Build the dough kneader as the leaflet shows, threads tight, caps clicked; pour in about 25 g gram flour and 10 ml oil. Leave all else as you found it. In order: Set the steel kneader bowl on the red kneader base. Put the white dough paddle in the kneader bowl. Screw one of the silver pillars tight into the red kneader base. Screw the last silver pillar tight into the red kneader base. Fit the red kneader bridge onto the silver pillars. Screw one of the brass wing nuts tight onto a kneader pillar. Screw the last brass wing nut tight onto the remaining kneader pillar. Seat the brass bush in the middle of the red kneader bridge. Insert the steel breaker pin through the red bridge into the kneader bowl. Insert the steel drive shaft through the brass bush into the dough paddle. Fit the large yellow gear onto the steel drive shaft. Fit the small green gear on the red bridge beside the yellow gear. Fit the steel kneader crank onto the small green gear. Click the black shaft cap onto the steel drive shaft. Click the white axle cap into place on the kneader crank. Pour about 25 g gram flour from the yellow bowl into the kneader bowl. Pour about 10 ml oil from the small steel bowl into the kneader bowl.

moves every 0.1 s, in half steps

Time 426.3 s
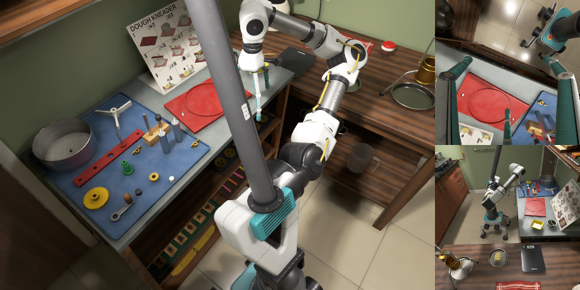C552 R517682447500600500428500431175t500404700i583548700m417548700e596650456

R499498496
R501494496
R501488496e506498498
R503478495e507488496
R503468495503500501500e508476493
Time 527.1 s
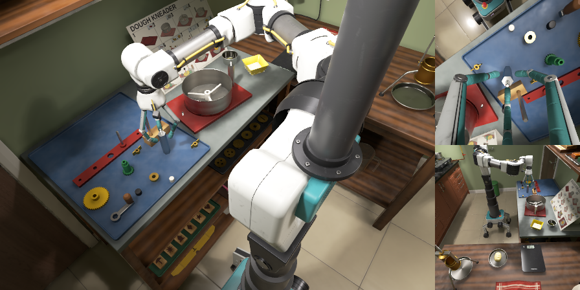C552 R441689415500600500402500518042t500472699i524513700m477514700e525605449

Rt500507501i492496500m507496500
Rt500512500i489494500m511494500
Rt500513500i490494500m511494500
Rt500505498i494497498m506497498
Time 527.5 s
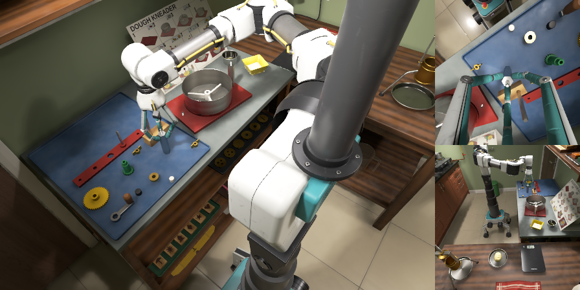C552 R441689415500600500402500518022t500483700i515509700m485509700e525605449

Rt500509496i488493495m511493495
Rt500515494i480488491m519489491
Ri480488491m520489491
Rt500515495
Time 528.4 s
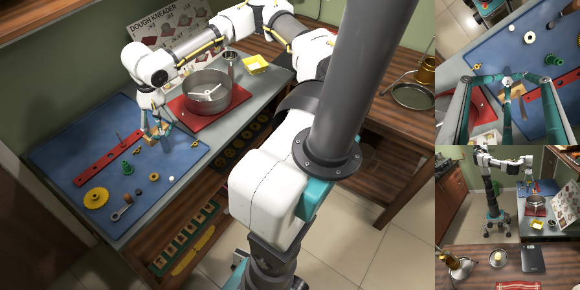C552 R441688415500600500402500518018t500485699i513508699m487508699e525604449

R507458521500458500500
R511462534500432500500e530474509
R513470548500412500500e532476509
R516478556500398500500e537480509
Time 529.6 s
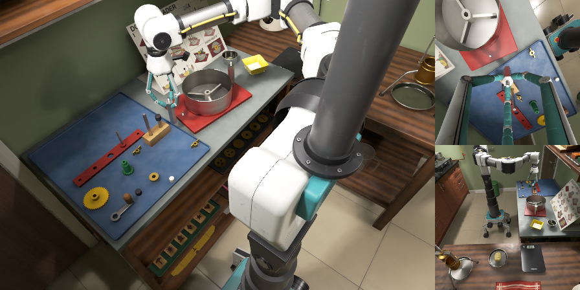C552 R448676441500600500485500401018t500485699i513508699m487508699e539596453

R514482558502388499500e524494503
R513482555503396501500e520494502
R513490548500408500500e515498502
R510504532500432500500e511504501
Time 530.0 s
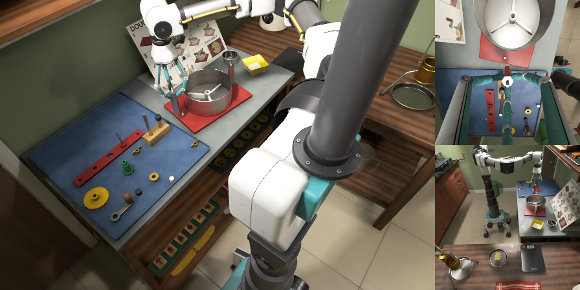C552 R450674450500600500538500408018t500485699i513508699m487508699e542595453

R506514519500458500500
R502516506502480499500
R500512500502492499500
R501508497
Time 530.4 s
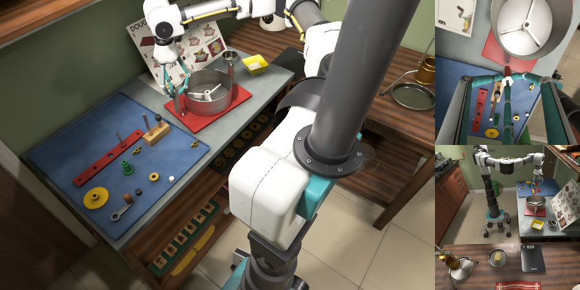C552 R451677454500600500560500420018t500485699i513508699m487508699e542596453

hold
R501500497
hold
R499498496
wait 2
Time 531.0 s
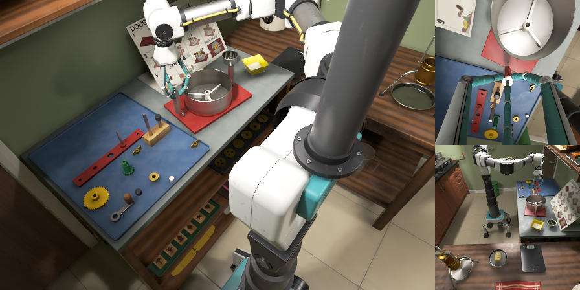C552 R451678454500600500561500420018t500485699i513508699m487508699e542597453

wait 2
R506502505
R511508513
R514514523
R514516523499500498500
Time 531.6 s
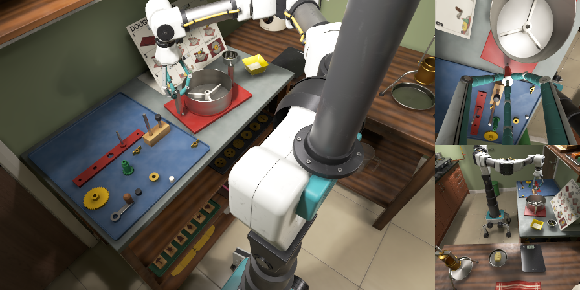C552 R452679456500600500561500420018t500485699i513508699m487508699e543597453

R509514516
R504510507
R502506499t500514495i479489491
R501504496
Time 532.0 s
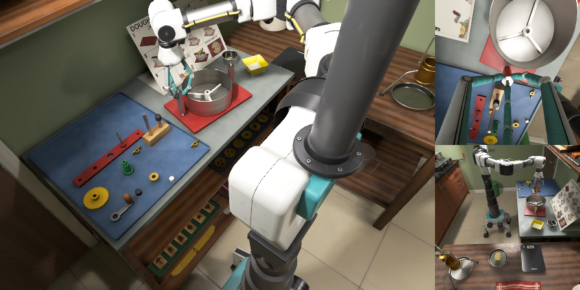C552 R453682458501600499560499420018t500485699i513508699m487508699e544598453

R501506496
R501508496
hold
hold
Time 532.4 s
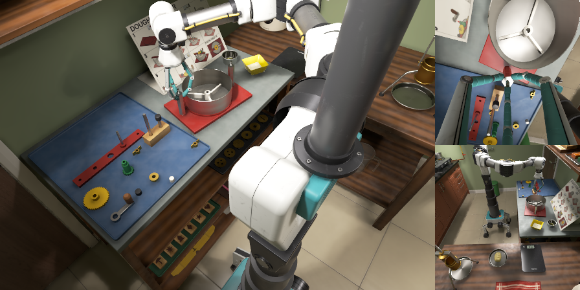C552 R453684458501600499561499420018t500485698i513508699m487508699e544599453

hold
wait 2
R499500498t500521492i471483485m528484486
R499504498t500524491i468481483m532482484
R499506498i467481483
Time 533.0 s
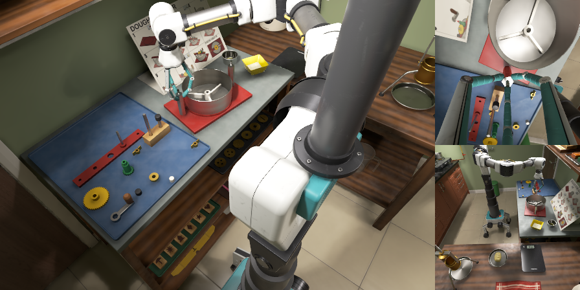C552 R453684458501600499560499420017t500485698i513508699m487508699e543599453

R499506498500508500500m532482484
R501502497500548500500
R501500497500594500500e504500501
R501500497500630500500
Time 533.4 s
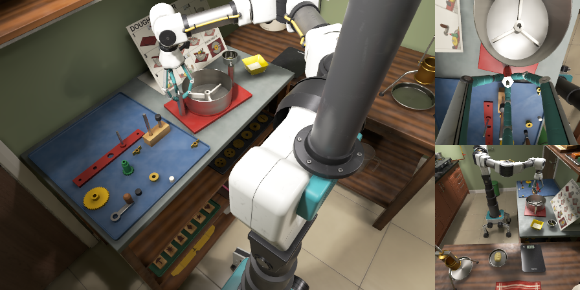C552 R453685458501600499533499406017t500485698i513508699m487508699e543600453

R501500497500646500500
R501500497500652500500e504504501
R501500497499652498500
R501500497499652498500
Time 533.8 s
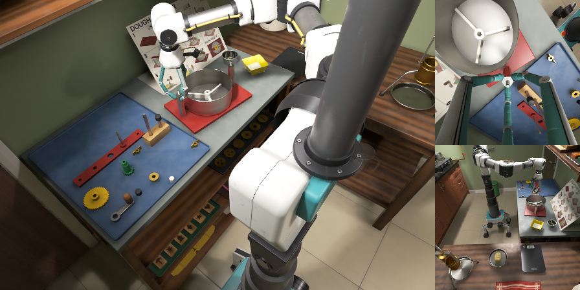C552 R453685458500600498450499413017t500485698i513508699m487508699e544600453

R501500496499652498500
R503500495500652500500e504502501
R503500495500652500500
R503500495500652500500
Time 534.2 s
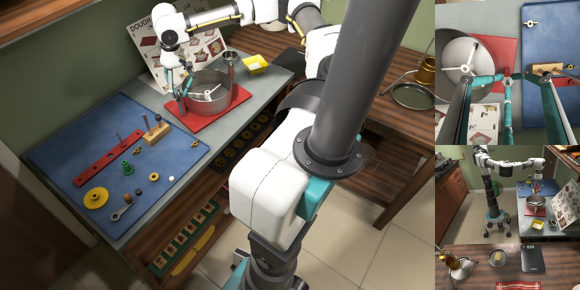C552 R453685458499600499404499471017t500485698i513508699m487508699e545601453

R501500496499652498500
R500500494499652498500e502508499
R500500494500652500500
R500500494500652500500e506500500
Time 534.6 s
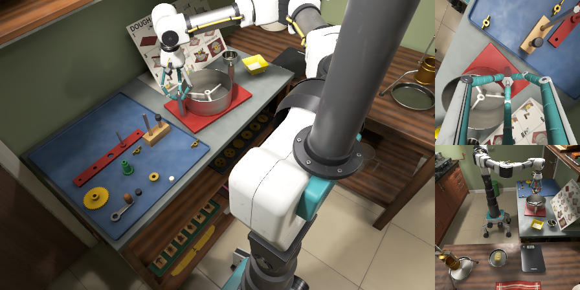C552 R453685458499600499416499555017t500485698i513508699m487508699e545602453

R500500494500652500500
R500500494500652500500
R498500494500652500500
R498500494500652500500e502506499
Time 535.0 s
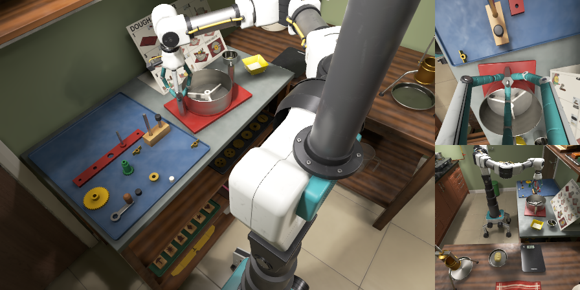C552 R453685458499600501499499600017t500486698i513508699m487508699e545602453

R499500496498652501500
R499500496500652500500
R499500496500644500500e496506499
R499500496500604500500
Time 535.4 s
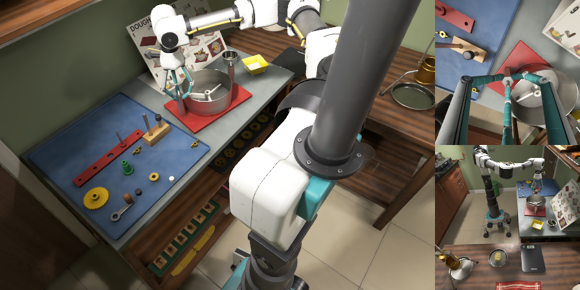C552 R453685458500600501574499567017t500486698i513508699m487508698e545603453

hold
R499498496500520500500
hold
hold
